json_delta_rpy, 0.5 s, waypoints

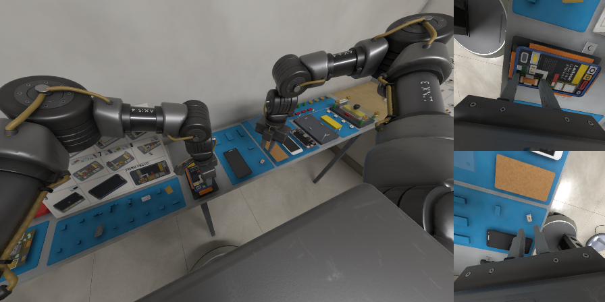R 427 -341 105, 0 0 -100, -87 -49 0, 19. L 428 -79 42, 0 0 -100, 100 3 0, 41. Base. Camera 121 -31 564, 59 -26 -77, -40 -92 0

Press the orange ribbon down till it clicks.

{"right": {"position": {"x": 0.0, "y": 0.2, "z": 0.1}}, "left": {"position": {"x": 0.0, "y": -1.0, "z": 3.2}, "rotation": {"roll": -0.2, "pitch": -0.2, "yaw": -0.4}, "grip": 0.02}, "base": {"forward": 0.0, "left": 0.0, "turn_left": 0.1}}
